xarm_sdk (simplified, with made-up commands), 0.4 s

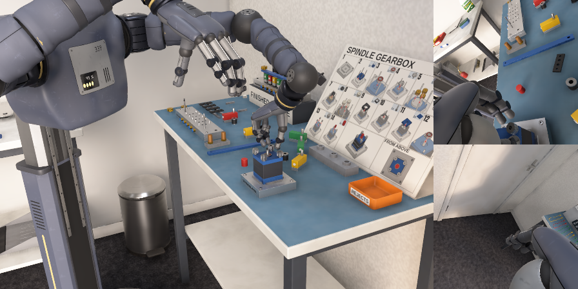R 560 -182 385, 0 0 -100, 100 0 0, 96, tips 15 -12 123, 21 106 124, 4 106 125, -13 107 122, -28 104 102. L 497 228 112, -1 0 -100, 96 -27 0, 24, tips 15 -27 125, 24 -66 126, 6 -66 126, -10 -40 66, -21 -39 59. Base. Camera 939 -806 575, -47 80 -38, 87 49 -5
right.set_servo_cartesian([559.8, -182.4, 384.9, 180.0, -0.1, 90.0])
right.set_gripper_position(850)
right.move_thumb(14.9, -12.0, 123.1)
right.move_index(21.1, 105.6, 124.2)
right.move_middle(3.9, 106.3, 125.3)
right.move_ring(-12.5, 106.7, 121.6)
right.move_little(-28.1, 104.4, 102.2)
left.set_servo_cartesian([497.1, 227.6, 111.9, -179.7, 0.3, 74.1])
left.set_gripper_position(208)
left.move_thumb(15.1, -27.4, 124.7)
left.move_index(23.9, -65.7, 125.5)
left.move_middle(5.9, -66.1, 125.8)
left.move_ring(-9.7, -40.1, 65.7)
left.move_little(-21.4, -39.1, 59.2)
base.move(0.0, 0.0, 0.0)

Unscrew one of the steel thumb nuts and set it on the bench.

right.set_servo_cartesian([559.4, -183.0, 383.4, 180.0, 0.0, 90.0])
left.set_servo_cartesian([496.3, 227.6, 107.7, -179.8, 0.2, 74.2])
left.set_gripper_position(212)
left.move_thumb(15.3, -27.0, 124.7)
left.move_index(23.8, -65.8, 125.5)
left.move_ring(-9.7, -40.2, 65.4)
left.move_little(-21.3, -39.1, 59.3)
